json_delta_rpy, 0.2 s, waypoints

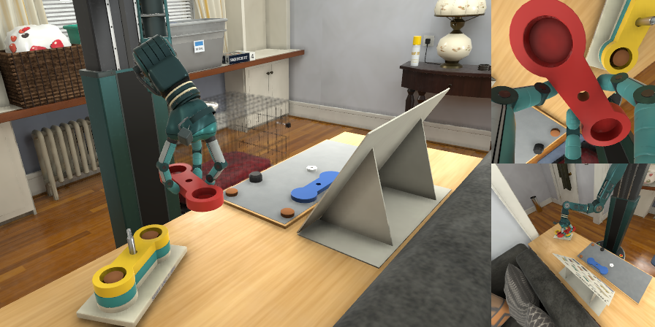R 470 -232 166, -1 -3 -100, -97 -22 2, 47, tips 0 -28 150, 36 21 153, -23 13 150. Base. Camera 1026 -680 490, -63 67 -38, 74 67 -5

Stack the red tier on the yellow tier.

{"arm": {"position": {"x": 8.2, "y": -48.7, "z": 14.8}, "rotation": {"roll": -0.5, "pitch": 0.0, "yaw": -16.0}, "grip": 0.22, "thumb": {"thumb_x": 0.0, "thumb_y": 10.3, "thumb_z": -4.0}, "index": {"index_x": -25.0, "index_y": -14.4, "index_z": -8.9}, "middle": {"middle_x": 13.8, "middle_y": -7.8, "middle_z": -7.2}}}
